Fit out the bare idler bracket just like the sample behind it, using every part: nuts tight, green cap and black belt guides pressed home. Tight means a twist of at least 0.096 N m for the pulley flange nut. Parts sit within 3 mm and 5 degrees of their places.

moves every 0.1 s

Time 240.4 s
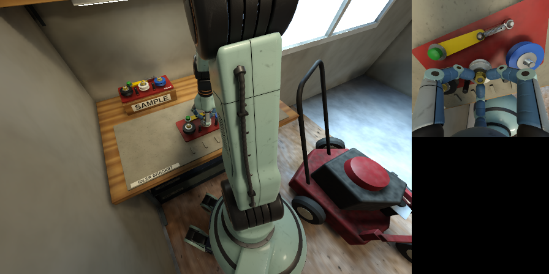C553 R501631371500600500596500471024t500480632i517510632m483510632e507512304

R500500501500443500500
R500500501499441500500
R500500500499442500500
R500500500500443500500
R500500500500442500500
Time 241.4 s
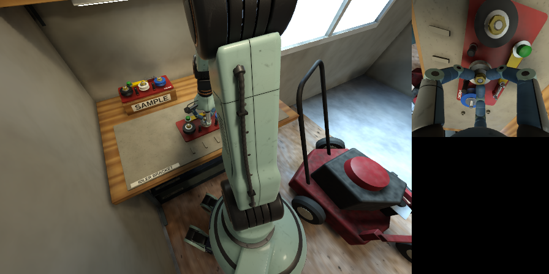C553 R501631371500600500470500595024t500480632i517510632m483510632e507512305

R500500500499441500500
R500500500499441500500
R500500499500442500500
R500500499500441500500
R500500499500442500500
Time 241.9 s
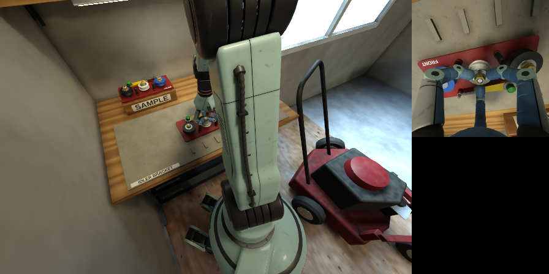C553 R501631371500600500404500528024t500480632i517510632m483510632e507512304

R500500500500442500500t500505500i496498500m504497500
R500500500500441500500
R500500500500445500500i496498500m504497500
R500500500500466500500t500499500i496498500m504498500
R499500499500488500500i496498500m500501500
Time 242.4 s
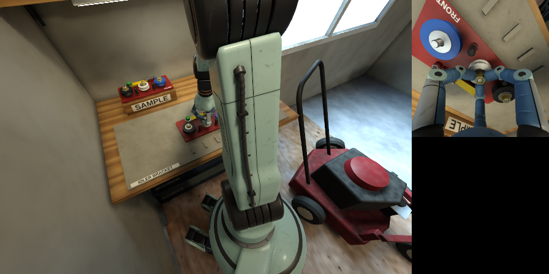C553 R501631371500600500428500430016t500483632i513508633m486507633e507512304

Rt500500499i499500500m502500500
Rt500503498i496498497m505498497
R500501501500504500500t500505498i496498496m505497496
R500501501500524500500i497498497m505497497
R500501500500546500500i495497496m505496496
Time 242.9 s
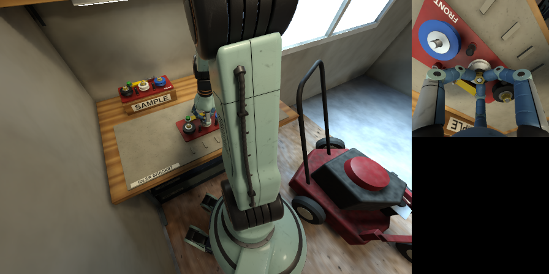C553 R501631371500600500419500441016t500483632i513507632m487509633e507512304

R500501500500556500500t500505498i494497496m506495496
R500501500500558500500t500506497i493496495m506494495
R500501500500558500500i492496495m507494495
R500501500500558500500t500507496i491495494m508493494
R501501500500559500500
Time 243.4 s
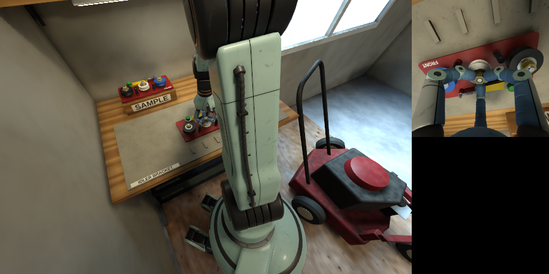C553 R501631371500600500409500542016t500483632i513507632m487509633e507512304

R501501500500559500500
R501501500500559500500
R501501499500558501500
R501501499500558501500
R501501499500559500500
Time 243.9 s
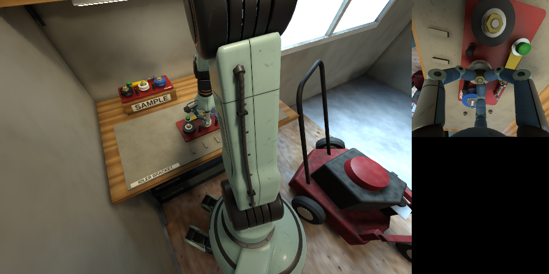C553 R501631371500600500485500599016t500483632i513508632m487509633e507512305

R500501499500559500500
R500501499500559500500
R501501499500559500500
R500501499500559500500
R500501499500558500500
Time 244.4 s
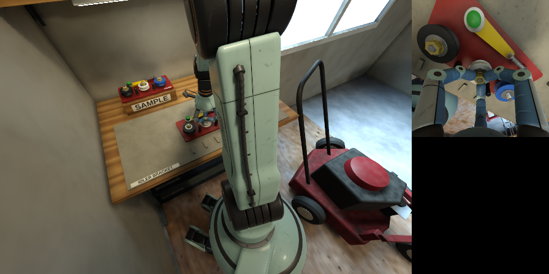C553 R501631371500600500586500550016t500483632i513508632m487509633e507512305

R500501499500559500500
R500501499500559500500
R500501499500558499500m508491493
R500501499500558499500
R500501499501559500500
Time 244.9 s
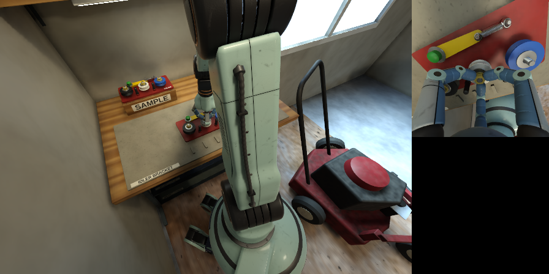C553 R501631371500600499590500456015t500483632i513507632m487509633e507512305

R499501499501559500500
R499501499500555500500t500505497i493497496m506494495
R499500500500535500500t500502499i498499499m502498499
Rt500499500i501501500m499501500
R500500500500502500500t500497500i503502500m497502500
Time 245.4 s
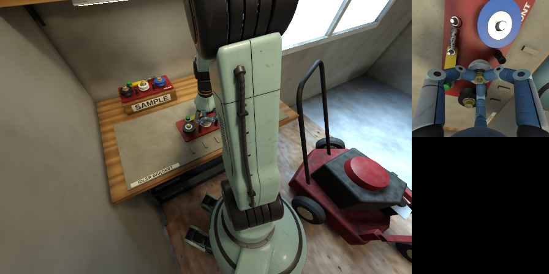C553 R501631370500600500525500403016t500483632i513507633m487509633e507512304

Rt500496500i503502500m496502500
Rt500497500
Rt500499500i503502500m497501500
R500499500500496500500
R500499500500476500500
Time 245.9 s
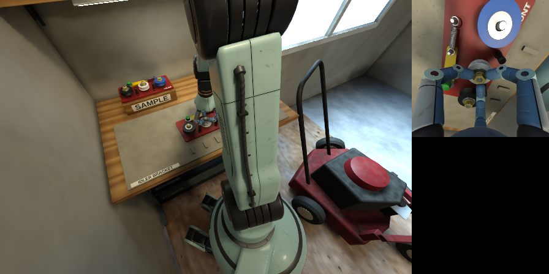C553 R501631370500600500526500403024t500479632i517510633m483510632e507512304

R500500500500454500500
R500500500500443500500
R501500501500443500500
R501500501500441500500
R500500500500441500500
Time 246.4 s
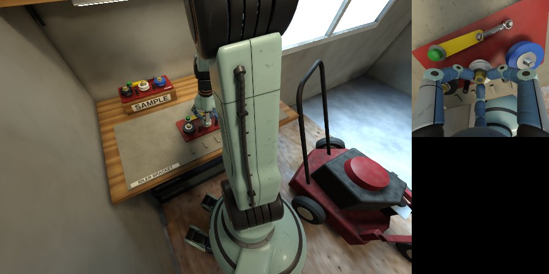C553 R501631371500600500591500459025t500479632i518510633m482511633e507512304

R500500500500442500500
R500500500500443500500
R500500501500442500500
R500500501500442500500
R500500500499442500500
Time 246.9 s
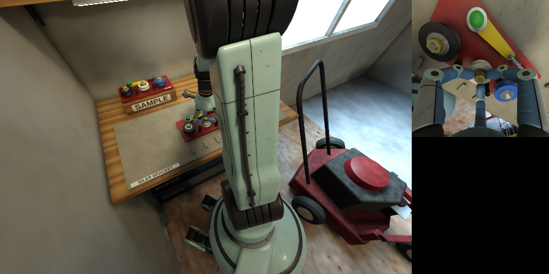C553 R501631371500600500571500571025t500479632i518510633m482511633e507512304

R499500500499442499500
R499500500500443500500
R499500500500441500500
R500500500500441500500
R500500500500442500500
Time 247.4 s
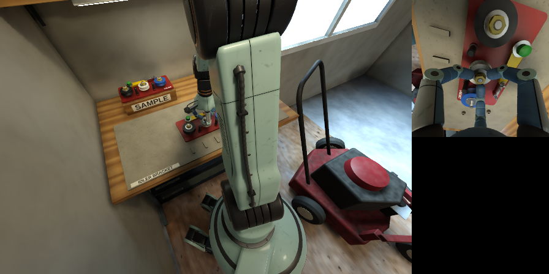C553 R501631371500600500481500598025t500479632i518510633m482511633e507512305

R500500500500441500500
R499500500500441500500
R499500500499442500500
R500500500499442500500
R500500499500441500500
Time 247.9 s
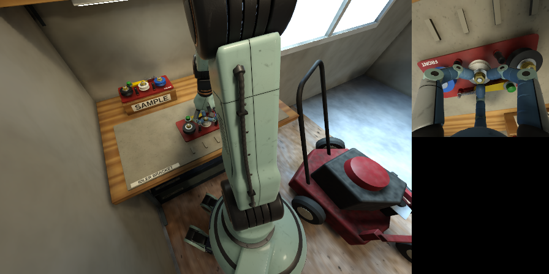C553 R501631371500600500404500529025t500479632i518510633m482511633e507512305

R500500499500441500500t500506500i496497500m504497500
R500500499500442500500
R500500500500445500500i496497500m504497500
R500500500500466500500t500499500i495498500m504497500
Ri495498500m504498500
